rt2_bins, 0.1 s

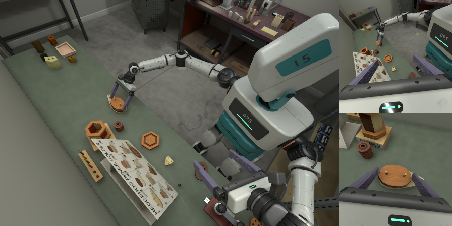R 595 -573 900, 62 16 -77, 25 -97 0, 123. L 435 80 1266, -11 -79 -60, -97 21 -10, 128. Base. Camera 678 119 1789, -33 -43 -84, -86 51 7

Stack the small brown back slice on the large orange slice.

0 128 128 137 128 128 128 9 128 128 128 128 128 128 0 128 128 128
